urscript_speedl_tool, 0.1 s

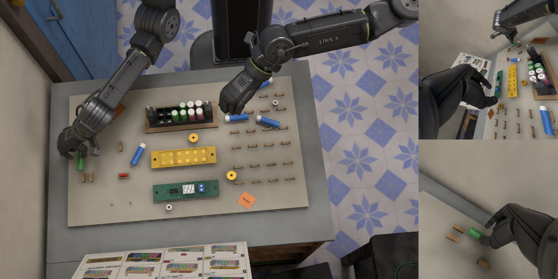R -431 1315 407, 0 98 -19, -100 0 -3, 11, tips 13 23 104, 13 56 105, 5 37 62, -8 33 55, -18 33 50. L -11 1162 478, -10 98 -20, 79 20 58, 11, tips 13 -23 105, 13 -56 106, 5 -37 62, -8 -34 55, -18 -33 50. Base. Camera 1364, -5 95 32, 100 6 0

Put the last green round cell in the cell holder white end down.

speedl(in_tool([-0.011, 0.003, 0.054, 0.00, 0.00, 0.00]), a=5) # right
rq_move(221) # right
set_thumb([0.000, 0.000, 0.000]) # right
set_index([0.000, 0.000, 0.000]) # right
set_middle([0.000, 0.000, 0.000]) # right
set_ring([0.000, 0.000, 0.000]) # right
set_little([0.000, 0.000, 0.000]) # right
speedl(in_tool([0.000, 0.000, 0.000, 0.00, 0.00, 0.00]), a=5) # left
rq_move(220) # left
set_thumb([0.000, 0.000, 0.000]) # left
set_index([0.000, 0.000, 0.000]) # left
set_middle([0.000, 0.000, 0.000]) # left
set_ring([0.000, 0.000, 0.000]) # left
set_little([0.000, 0.000, 0.000]) # left
set_base([0.000, 0.000, 0.00])
